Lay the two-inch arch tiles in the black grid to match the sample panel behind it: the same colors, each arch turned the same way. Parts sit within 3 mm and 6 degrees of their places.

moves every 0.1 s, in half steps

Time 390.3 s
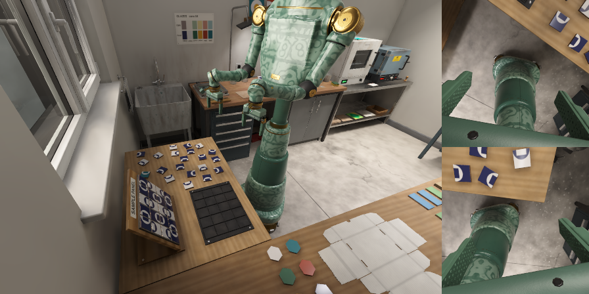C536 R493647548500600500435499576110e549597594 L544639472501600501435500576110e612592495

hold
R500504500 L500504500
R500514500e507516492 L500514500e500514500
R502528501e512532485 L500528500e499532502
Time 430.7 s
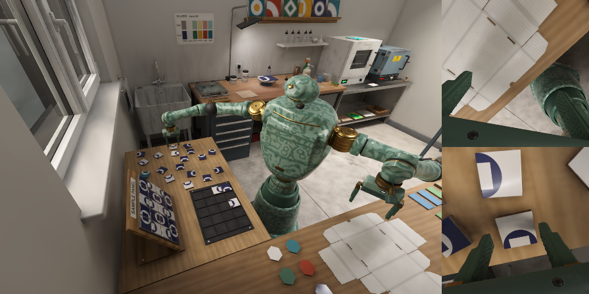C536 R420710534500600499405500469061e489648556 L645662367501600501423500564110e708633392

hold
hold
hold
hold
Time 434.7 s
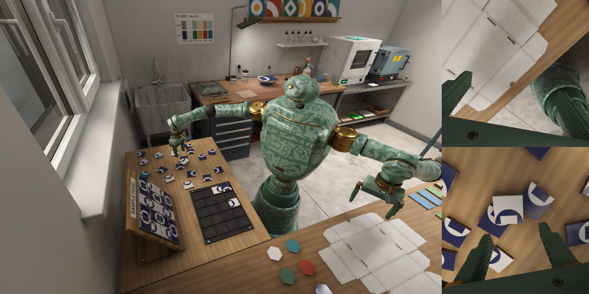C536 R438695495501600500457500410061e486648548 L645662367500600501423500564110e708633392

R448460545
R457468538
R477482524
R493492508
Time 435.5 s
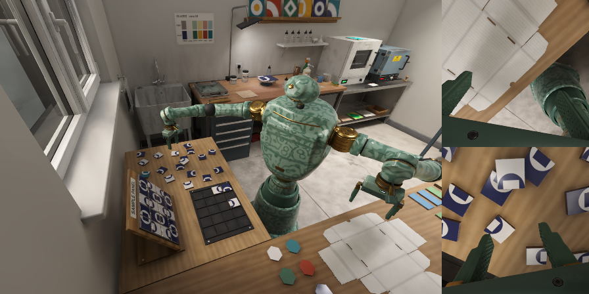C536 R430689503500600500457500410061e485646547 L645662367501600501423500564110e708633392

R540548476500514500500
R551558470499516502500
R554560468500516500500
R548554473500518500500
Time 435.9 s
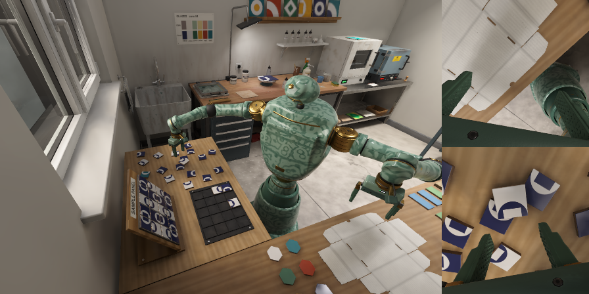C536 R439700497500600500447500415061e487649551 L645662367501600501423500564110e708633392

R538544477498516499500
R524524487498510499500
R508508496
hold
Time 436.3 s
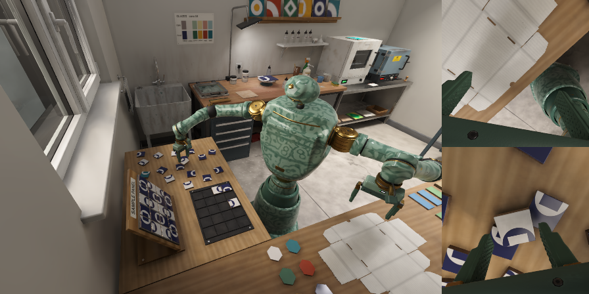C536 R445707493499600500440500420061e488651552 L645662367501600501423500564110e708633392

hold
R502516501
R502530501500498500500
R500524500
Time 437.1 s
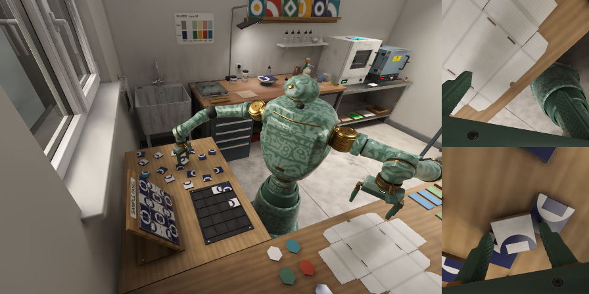C536 R445712493500600500441500419061e488653551 L645662367501600501423500564110e708633392

R500500500500500500460
R500498500500500500460
R500498500500500500490
R502494501500498500490
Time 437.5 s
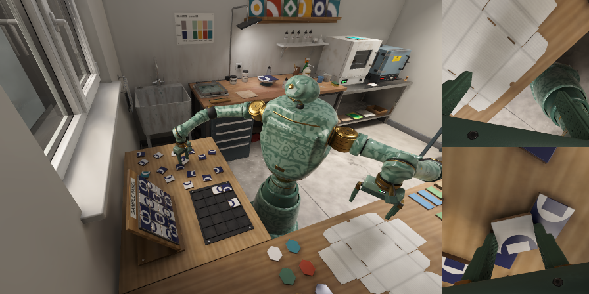C536 R445711493500600500441500419049e488653551 L645662367501600501423500564110e708633392

R503472499500490500490
R505454491500482500500
R524464464500474500500
R545488433500468500500
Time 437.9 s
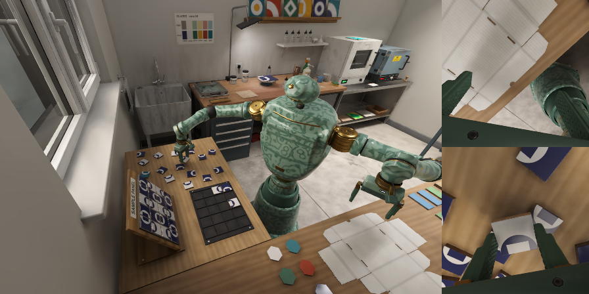C536 R448705488500600500455500411049e487651550 L645662367501600501423500564110e708633392

R554500415500466500500
R555502413500468500500
R556500414500468500500
R556500414498466499500
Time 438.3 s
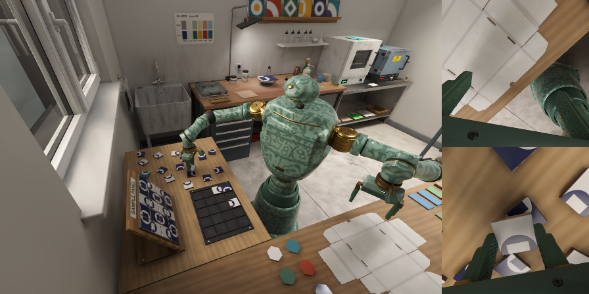C536 R460705469500600500479500402049e485656538 L645662367501600501423500564110e708633392

R556500416498466499500
R556500414500468500500
R556500414500468500500
R554500415500468500500
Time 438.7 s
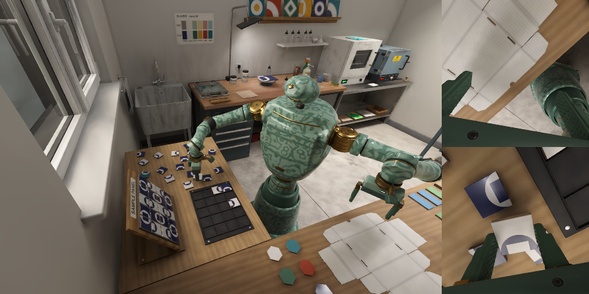C536 R473706450500600500503500400049e486660522 L645662367501600501423500564110e708633392

R556502416498468499500
R556502416498468499500
R550508425499466502500
R542512436499470502500
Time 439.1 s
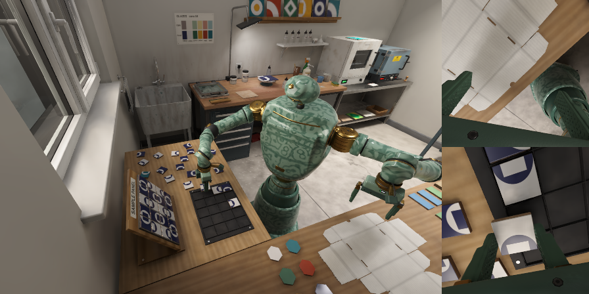C536 R484707433500600500528500404049e489662505 L645662367501600501423500564110e708633392

R525510465498482499500
R508504490
R499500502
R499498502500500500500
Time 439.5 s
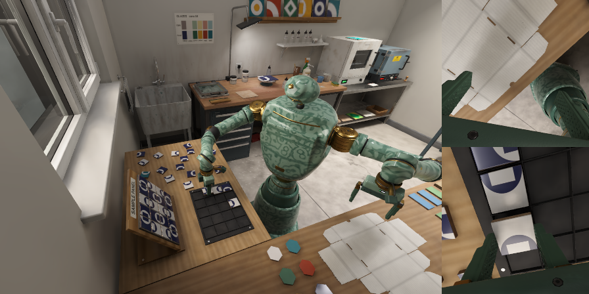C536 R486708430500600499533499406049e491664501 L645662367501600501423500564110e708633392

R500500500
R500514500
R499526502500498500500
R499520502
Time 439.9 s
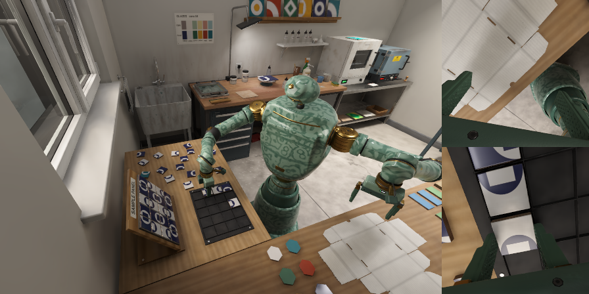C536 R486712430500600500534500406049e492665501 L645662367501600501423500564110e708633392

R500510500500500500512
hold
hold
hold
R499496504
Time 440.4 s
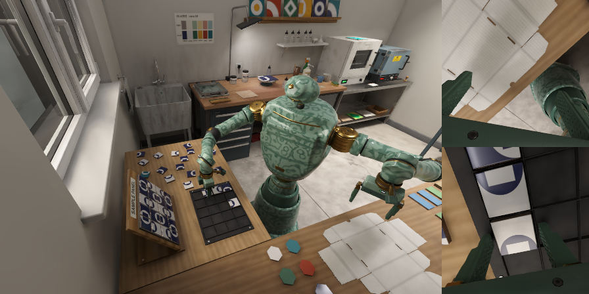C536 R485713429500600500534500406061e492666501 L645662367501600501423500564110e708633392

R487480508500498500500
R471464515500496500500
R449472529500496500500
R431488539500494500500
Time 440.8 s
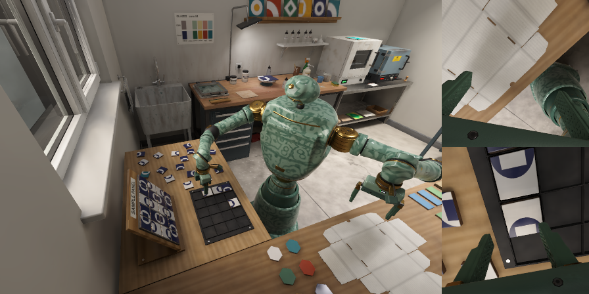C536 R479708433500600500536500407061e490663504 L645662367500600501423500564110e708633392

R421498544500494500500
R419500543499494502500
R426512539499494502500
R442520532500494500500
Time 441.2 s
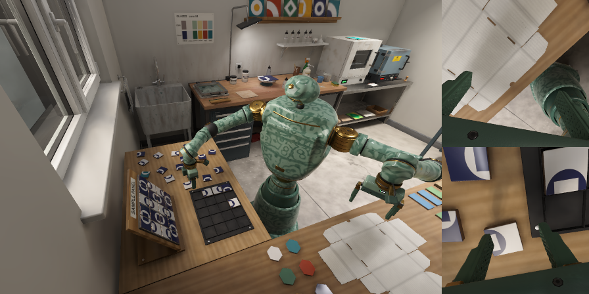C536 R462708442500600500540500408061e488662509 L645662367500600501423500564110e708633392

R465516519
R488506509
hold
hold
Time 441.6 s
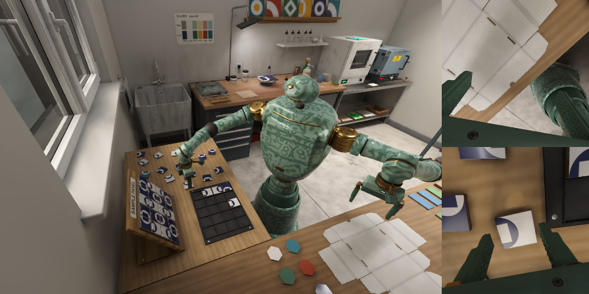C536 R458711444500600500542500409061e488663510 L645662367500600501423500564110e708633392

hold
hold
R501510498
R501520496
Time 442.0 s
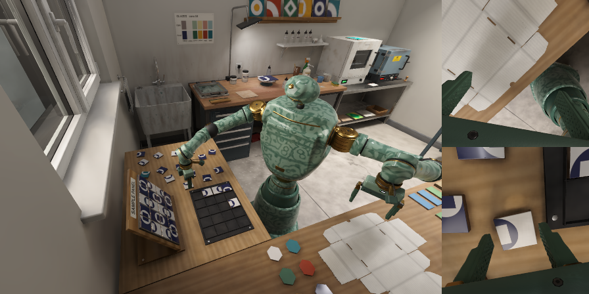C536 R458712444500600500541500409061e489663509 L645662367501600501423500564110e708633392

R501516496
R500506500499500502500
R501502503
hold
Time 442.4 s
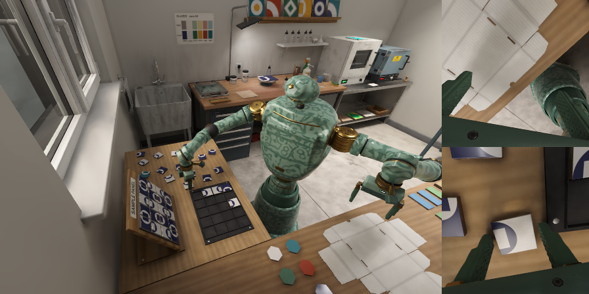C536 R458714444499600500542500409061e489664509 L645662367501600501423500564110e708633392

hold
R500498500500500500460
R500498500500500500460
R500500500500500500460
R500500500500500500490
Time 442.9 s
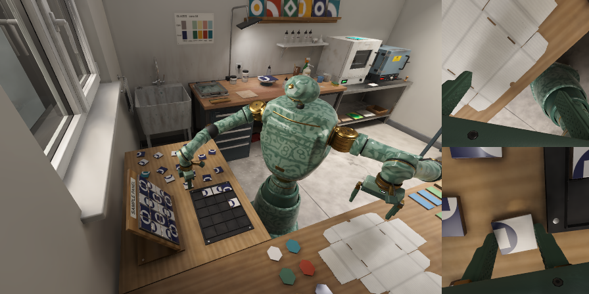C536 R458714444500600500542500409049e489664509 L645662367501600501423500564110e708633392

R503494499500502500490
R511472493500510500490
R519452488500522500500
R528458480500530500500
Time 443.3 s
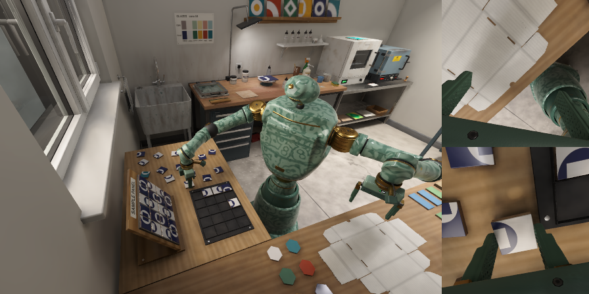C536 R460709442499600499534500406049e488662509 L645662367501600501423500564110e708633392

R537478475501534498500
R540492472501536498500
R542498472500538500500
R542498472500538500500
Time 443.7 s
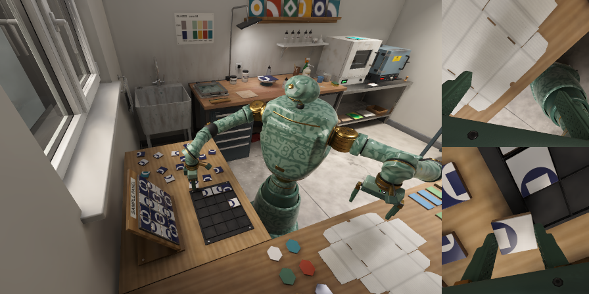C536 R468706436500600500507500400049e489660505 L645662367501600501423500564110e708633392

R540498472500536500500
R540500472500536500500
R542500471500538500500
R542498472501538498500
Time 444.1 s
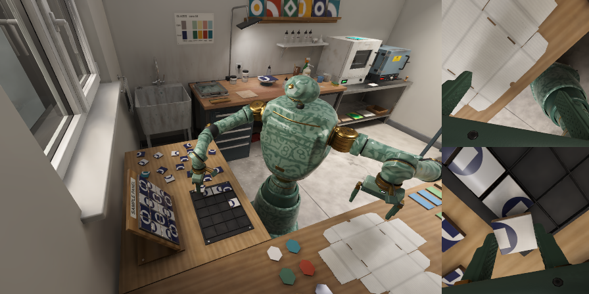C536 R477706430499600500479500402049e490660501 L645662367501600501423500564110e708633392

R542498472499536497500
R540498472498538499500
R540498472500538500500
R540498472500536500500
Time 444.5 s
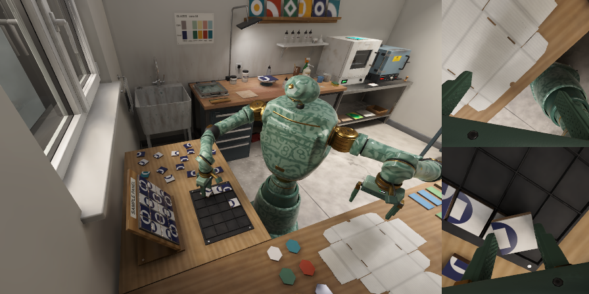C536 R486706424500600500452500412049e491658495 L645662367501600501423500564110e708633392

R542500472500536500500
R540498472500538500500
R540498472500538500500
R542500472500536500500
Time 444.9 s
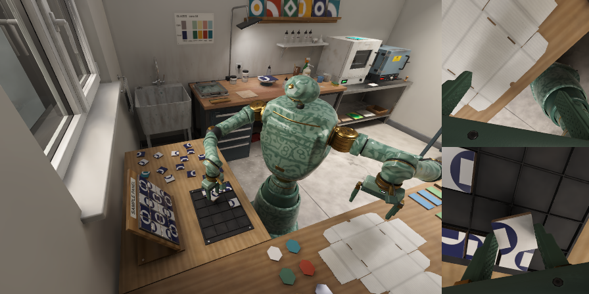C536 R495706417500600500429500429049e494657489 L645662367501600501423500564110e708633392

R540498472500536500500
R541498470500538500500
R540500472498538499500
R537508475498536499500
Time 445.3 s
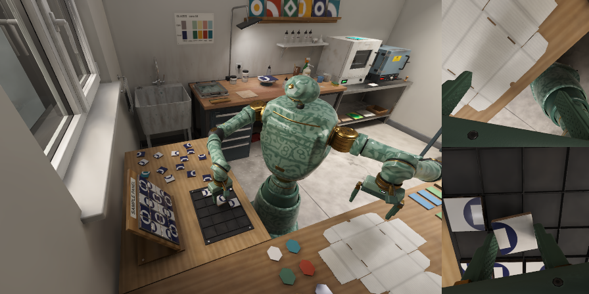C536 R504706411500600500412500452049e497656483 L645662367501600501423500564110e708633392

R531512479500534500500
R519510490500522500500
hold
hold
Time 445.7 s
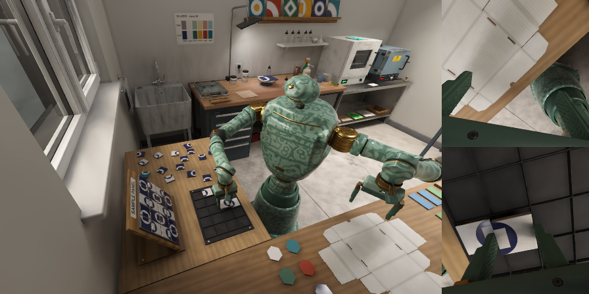C536 R508708408500600500406500467049e500656480 L645662367501600501423500564110e708633392

hold
R500498500
hold
R502504501
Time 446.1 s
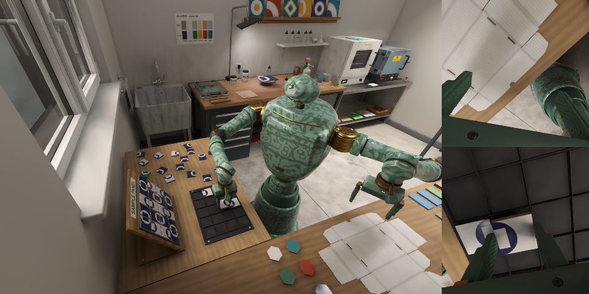C536 R508708408500600500406500467049e500656480 L645662367501600501423500564110e708633392

R502514501
R502518501
R500512500
R500506500500500500512
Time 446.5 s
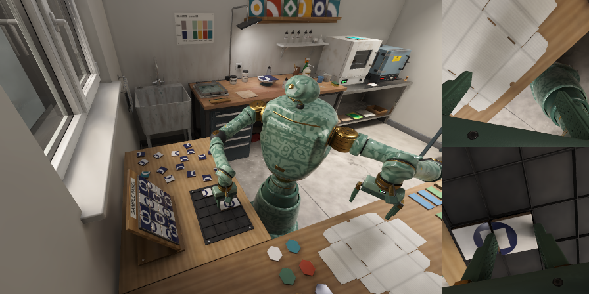C536 R508711408500600500406500467049e500658480 L645662367501600501423500564110e708633392

hold
hold
hold
R498488516e490504516
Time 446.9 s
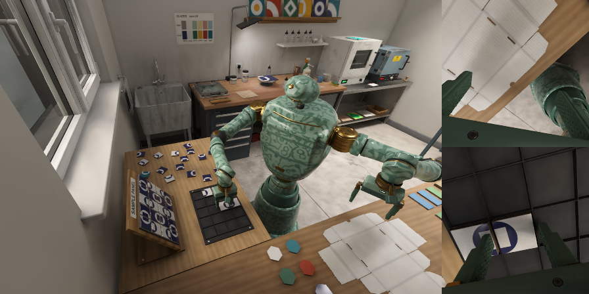C536 R508712408500600500406500467061e500658480 L645662367501600501423500564110e708633392

R496470545500498500500
R492468569
R490482586500496500500
R490496594
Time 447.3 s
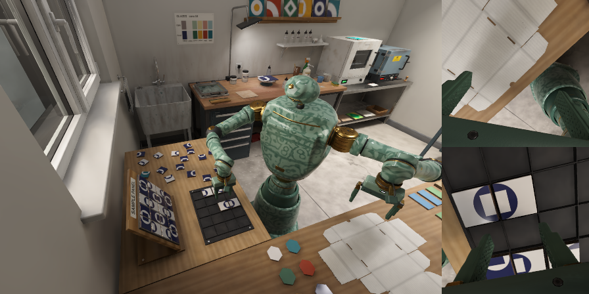C536 R506707421500600499406499465061e492657492 L645662367500600501423500564110e708633392

R490502598503496499500
R489502600503496499500
R491502601
R489500600501496498500
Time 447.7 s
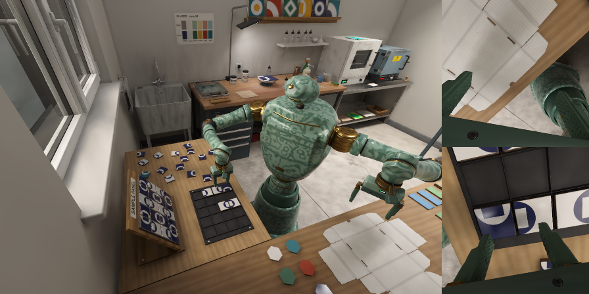C536 R504707442500600499407499463061e486656512 L645662367500600501423500564110e708633392

R489502600
R489502600502496501500
R491502601502496501500
R491506595503496499500
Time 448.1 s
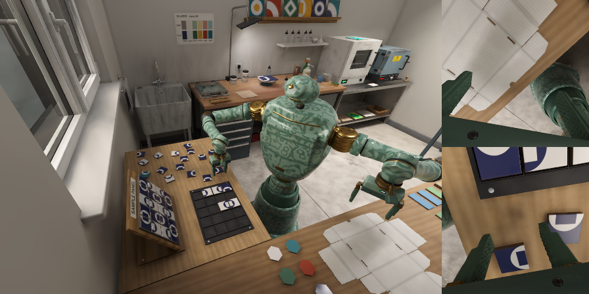C536 R502707464499600499408499460061e484654534 L645662367500600501423500564110e708633392

R491520584503496499500
R494522559
R498510529
hold
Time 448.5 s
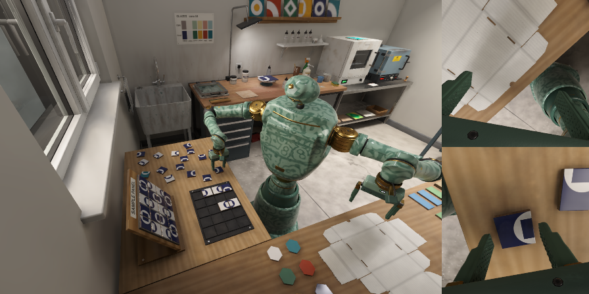C536 R501711476500600500409500458061e486652547 L645662367500600501423500564110e708633392

R500500500500500500500
hold
hold
R500510500500502500500
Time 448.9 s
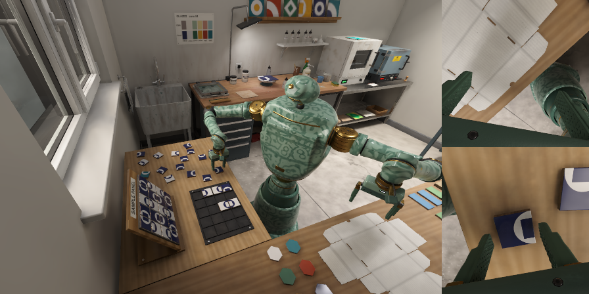C536 R501711476500600500409500458061e486652547 L645662367501600501423500564110e708633392

R501520498500506500500
R501518498
R500508500
hold
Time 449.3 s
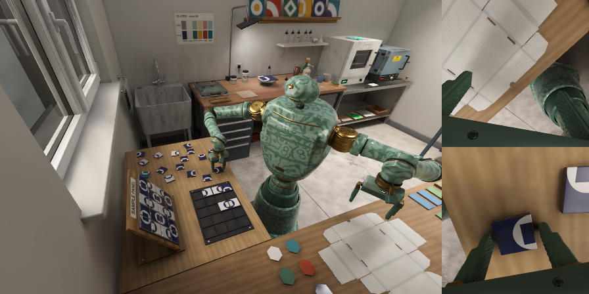C536 R500714476500600500408500461061e487653547 L645662367501600501423500564110e708633392

hold
R500500500500500500460
R500500500500500500460
R500500500500500500460
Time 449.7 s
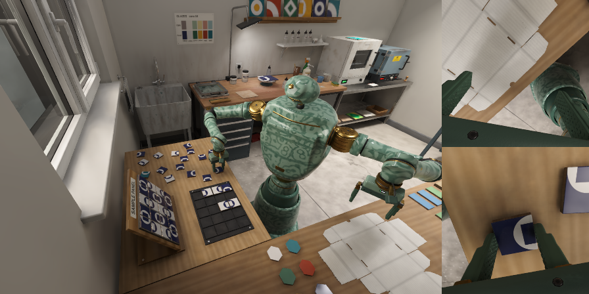C536 R500714476500600500408500461049e487653547 L645662367501600501423500564110e708633392

R500498500500500500490
R501494498500500500490
R501474490500500500490
R505454474
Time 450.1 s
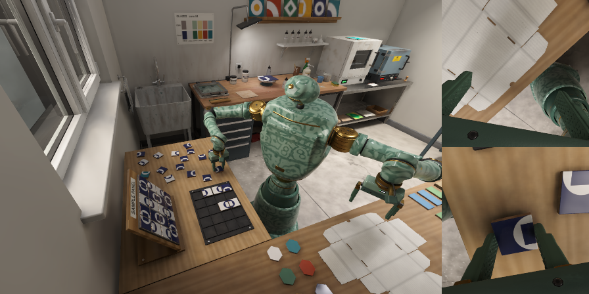C536 R501710474500600500408500461049e486653546 L645662367501600501423500564110e708633392

R510458442500502500500
R512476413
R514492397500502500500
R517498393499502502500
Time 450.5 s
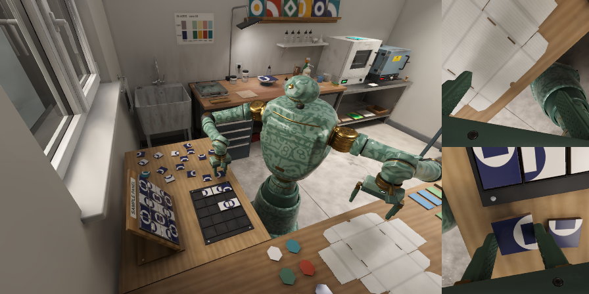C536 R503706455500600501407501462049e484654527 L645662367501600501423500564110e708633392

R516498395497502501500
R516498395497502501500
R517500393e526512397
R515500393497504501500e534510400
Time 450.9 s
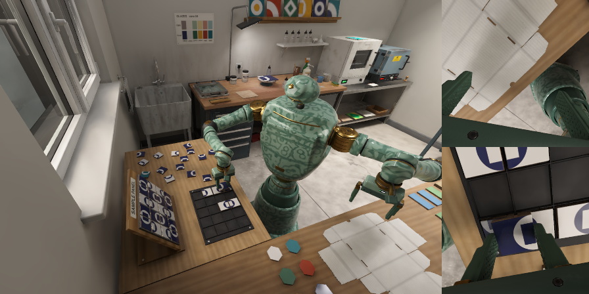C536 R507706432500600500407500463049e488656504 L645662367501600501423500564110e708633392

R517500393e540506402
R516500395
R514498395497502501500
R514500395
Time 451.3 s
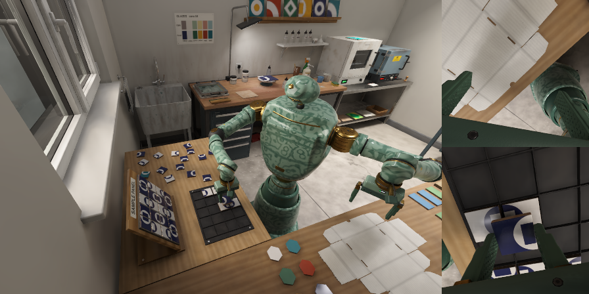C536 R511706409500600500406500465049e498656483 L645662367501600501423500564110e708633392

R514508403497504501500
R512514419
R505512455
hold
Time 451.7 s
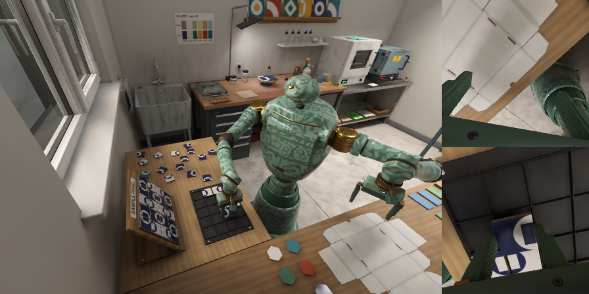C536 R513708395500600500406500467049e511655467 L645662367501600501423500564110e708633392

R497500501
hold
R500502500
R500516500
